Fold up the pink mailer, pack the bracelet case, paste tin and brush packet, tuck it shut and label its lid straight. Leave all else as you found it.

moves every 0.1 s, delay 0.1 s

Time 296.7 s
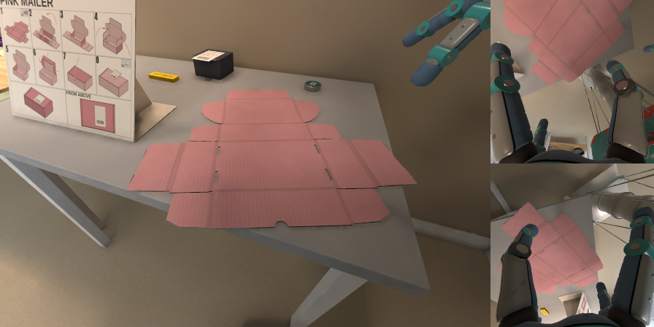C544 R555522300481598500403482482115t500436624i596500609m500564624r404500609e629462267 L492489313502600500599498512115t500564624i596500608m500436624r404500608e420450301 E502544

R506548513498508503500t500507500m500490500 L488522488499465497500t500493500m500511500
R506550513499508503500t500505500m500489500 L490522488498465497500t500495500m500511500
R504549512499507502500t500505500m500488500 L490522488498465498500t500495500m500511500
R502548512500505502500t500506500m500489500 L490522489498465498500t500495499m500511499
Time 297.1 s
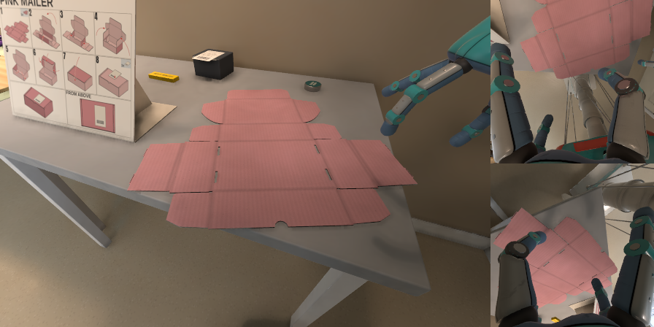C544 R558543305477597499403477493094t500445623i596500609m500552623r404500609e628475268 L487500308506600500580495560093t500555624i596500608m500448623r404500608e412455300 E502544

R499546511500502501500t500507500m500489496 L491522490498465497500t500493500m500511496
R498539509t500508500m500488493 L493522491498465497500t500492500m500512493
R498528506t500508500m500488489 L493521492497466498500t500492500m500513489
R499514503t500508498m500488491 L493521492497466498500t500492498m500512491
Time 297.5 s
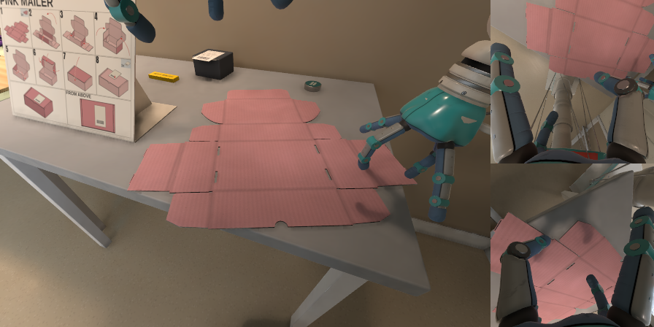C544 R558562310476597499403476496071t500453623i596500609m500538619r404500609e624485270 L484510304510600500540496592071t500547623i596500608m500463619r404500608e406459299 E502544

Rt500508495m500494495 L493521493497465497500t500492495m500506495
Rt500510492m500496498 L492521494496465497500t500490492m500503498
Rt500511490m500497499 L493521496495465497500t500489490m500503499
Rt500511493m500498499 L493521497495466497500t500489493m500502499
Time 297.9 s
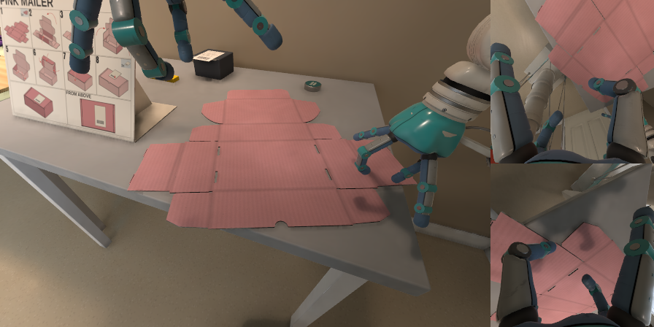C544 R558565311476597499403476496051t500465617i596500609m500529612r404500609e624486270 L481519302514599500489501599051t500536617i596500608m500471612r404500608e401465297 E502544

Rt500507499i498500501m500491496r502500501 L493521497495466498500t500493499i498500502m500509496r502500502
Rt500495503i501500500m500499500r499500500 L492520498495466498500t500504503i500500501m500501500r500500501
Rt500498499 L491520499495466497500t500502499
Rt500500497 L491520500495465497500t500500497
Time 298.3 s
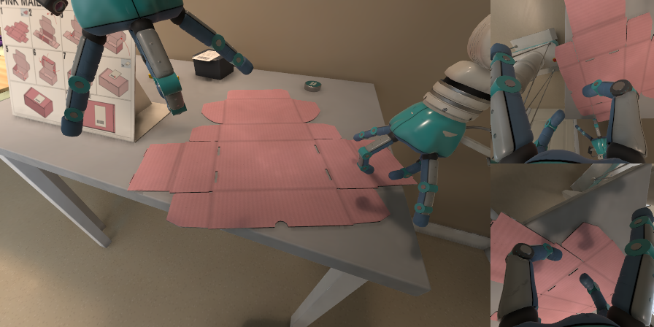C544 R558564311476597499403476496042t500469615i595500609m500524610r405500609e624486270 L477529301517598500442510581041t500530615i596500609m500476610r404500609e396472295 E502544

Rt500504497 L490521501494466498500t500496497
Rt500501499m500498499 L490522502494466498500t500499499m500503499
Rt500505497i496500503m500489494r504500503 L489523503494466497500t500494497i499500500m500512494r501500500
Rt500502499i500500501m500501500r500500501 L488527504493466497500t500498499i502500498m500499500r498500498e486518489
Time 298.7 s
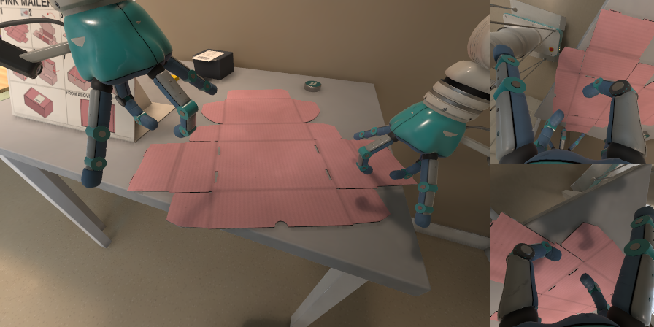C544 R558564311476597499403476496041t500472612i596500608m500526611r404500608e624486270 L473538302521598501411519541040t500528612i594500610m500475611r406500610e390480291 E502544

Rt500501500m500503501 L488533505493469497500t500499500i503500497r497500497e490520489
L491541508495476498500i503500497r497500497
L495544509497485499500i503500497r497500497
L499539507i503500497r497500497
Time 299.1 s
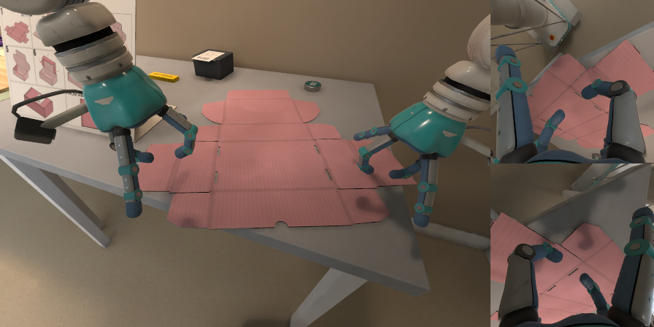C544 R558565311476597499403476496039t500473611i596500609m500526611r404500609e624486270 L469555305524597501403524500039t500526611i593500611m500474611r407500611e388491287 E502544

L501528505
L501514503
L501503500500500500500
hold
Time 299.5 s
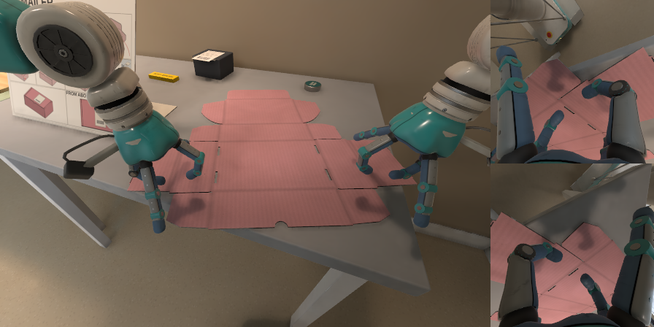C544 R558565311476597499403476496040t500473611i596500609m500527611r404500609e624486270 L470565308525597501403525497040t500527611i593500612m500473611r407500612e390495286 E502544

hold
hold
hold
L499497499
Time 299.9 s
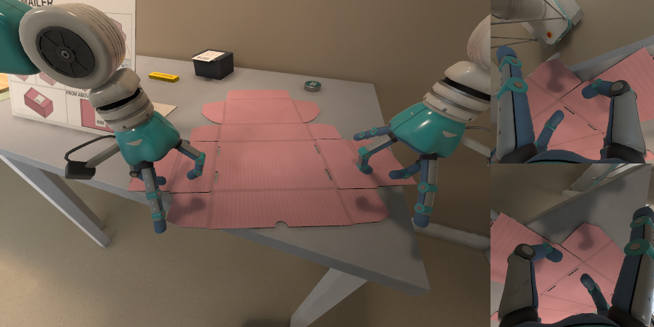C544 R558565311476597499403476496040t500473611i596500609m500527611r404500609e624486270 L470565308525597500403525497040t500527611i593500612m500473611r407500612e390495286 E502544

hold
L500497499
hold
hold
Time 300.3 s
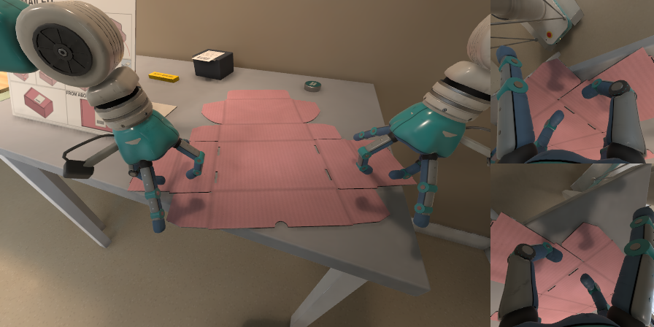C544 R558565311476597499403476496040t500473611i596500609m500527611r404500609e624486270 L470564307524597501403524497040t500527611i593500612m500473611r407500612e390495286 E502544

R501507498 L500506496
R503515497500501500500 L500513494500499500500
R503518497 L500515494
R502516499 L500514496
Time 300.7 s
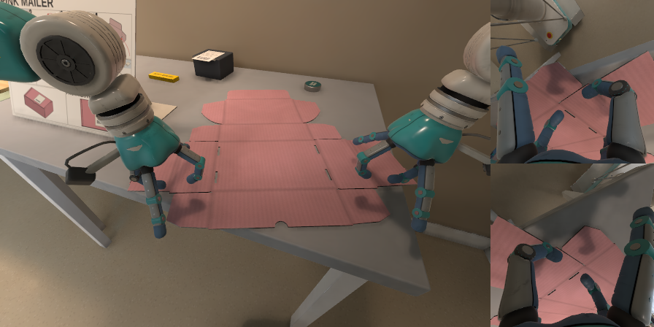C544 R558569310476597499403476497040t500473611i596500609m500527611r404500609e623489270 L470568306524597501403524496040t500527611i593500612m500473611r407500612e390498285 E502544

R501515499 L500513498e503506499
R500513499 L500512499e503504500
R500508499 L500507499
hold
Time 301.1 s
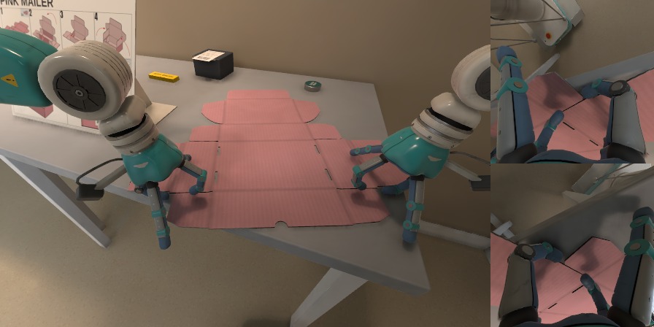C544 R559575310477597499403477497040t500474611i596500609m500527611r404500609e622492270 L470573306524597501403524496039t500526610i593500612m500473611r407500612e391500285 E502544

hold
R497502499 L502501499
R494502499 L504501499t500501501
R492501498 L506501499
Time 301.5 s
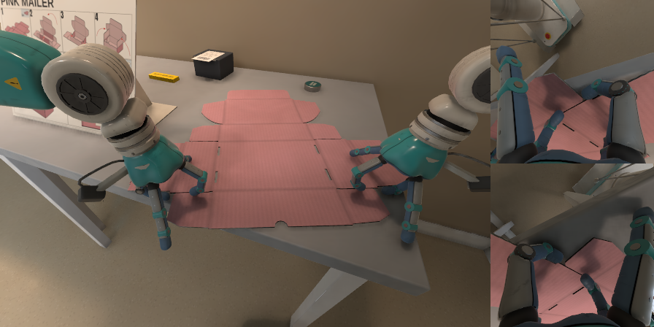C544 R559575310478597500403478497040t500473610i596500609m500527611r404500609e622492270 L470574306524597501403524496040t500526610i593500612m500473611r407500612e392500286 E502544

R492501498 L506500499
R493501498t500500502 L506500499
R493501498 L506500499t500501501
R494501498 L504500500t500500502
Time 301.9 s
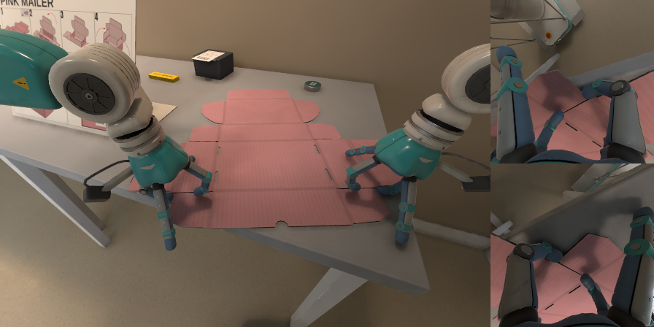C544 R556575310478597500403478497041t500473611i596500609m500527611r404500609e621493271 L472573305524597501403524496040t500527611i593500612m500473611r407500612e393500286 E502544

R495500498 L503499500
R496496498t500502501e500496502 L503495500
R496491498 L503490500
R495488498t500504500 L503487500t500497500
